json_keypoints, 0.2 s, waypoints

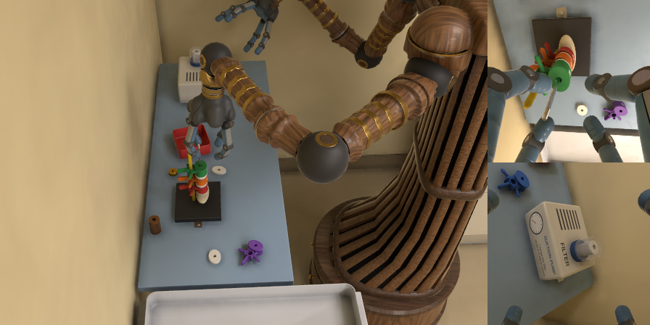R 646 -328 199, 63 59 -50, 73 -66 15, 195, tips 0 -110 179, 109 0 179, 0 109 179, -109 0 179. L 652 319 236, 10 11 -99, -61 -78 -15, 60, tips 0 39 179, 40 0 178, 0 -40 178, -40 0 178. Base. Camera 413 1451 1328, 9 -70 -71, -99 -12 0
{"right": {"points": [570.1, -398.7, 258.7, 567.1, -256.9, 181.9, 725.4, -399.2, 215.2], "thumb": [0.0, -109.6, 178.9], "index": [109.4, 0.0, 179.0], "middle": [0.0, 109.4, 179.0], "ring": [-109.4, 0.0, 179.0]}, "left": {"points": [639.7, 306.1, 354.6, 627.9, 288.0, 230.0, 676.3, 350.0, 241.8], "thumb": [0.0, 39.2, 178.6], "index": [39.9, -0.1, 178.1], "middle": [0.0, -40.0, 178.3], "ring": [-39.8, 0.3, 178.3]}, "base": [0.0, 0.0, 0.000]}

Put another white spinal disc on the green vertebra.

{"right": {"points": [569.8, -398.3, 259.4, 566.7, -256.6, 182.6, 725.0, -398.9, 215.9]}, "left": {"points": [588.5, 289.4, 346.8, 592.1, 273.0, 221.8, 639.3, 331.4, 239.4], "thumb": [0.0, 37.4, 177.8], "index": [37.7, -0.1, 177.3], "middle": [0.0, -38.3, 177.5], "ring": [-37.2, 0.3, 177.4]}, "base": [0.0, 0.1, 0.000]}
